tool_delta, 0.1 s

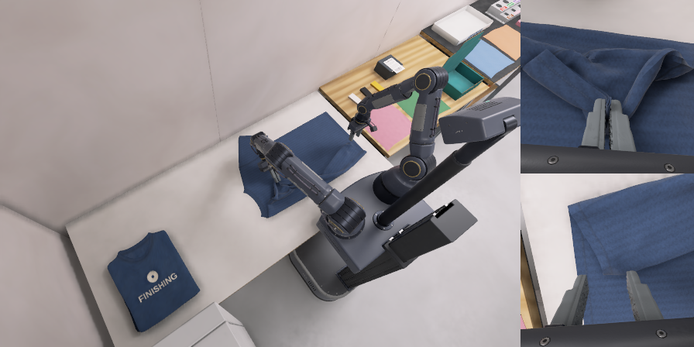R 552 1260 899, 6 99 -9, -82 0 -57, 40. L 140 1323 666, 44 61 -66, -83 -1 -56, 4. Base. Camera 1355, 4 88 47, 100 -4 0

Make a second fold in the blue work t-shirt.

R497501535500492500500 L500500500500500500496 B500500500
